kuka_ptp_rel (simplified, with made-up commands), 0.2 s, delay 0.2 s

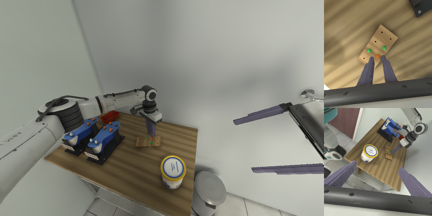R joints 43 53 -15 110 -70 91 -64, 424 -170 271, 8 78 -62, 91 20 36, 128. L joints 83 26 -89 65 85 -86 8, 582 189 58, 0 0 -100, 51 86 0, 23. Torso joints 247. Base. Camera 156 21 537, 81 20 -55, 24 -97 0

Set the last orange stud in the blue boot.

L: PTP_REL {A1 -1.16, A2 -0.28, A3 -0.15, A4 -0.60, A5 -0.65, A6 1.08, A7 -0.23}
